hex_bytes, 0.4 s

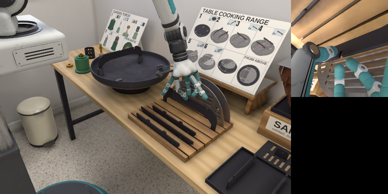R 184 472 778, 27 93 -25, 75 -4 66, 22, tips 0 -19 147, 112 -37 130, 11 15 147, -11 15 147, -112 -37 130. Base. Camera 568, 1 53 85, 100 -1 0

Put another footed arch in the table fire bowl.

8777F8937800800800DCD800800800800800800800800800800800800800800800800800800
